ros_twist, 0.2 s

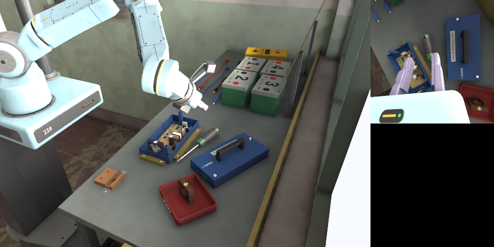R 634 134 172, 24 66 -71, 94 -35 -1, 34. Camera 916 -495 582, -39 73 -56, 89 45 -4

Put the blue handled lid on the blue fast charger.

twist: {linear: {x: 0.234, y: -0.023, z: -0.032}, angular: {x: -0.01, y: -0.01, z: -0.71}}
gripper: {position: 0.034}
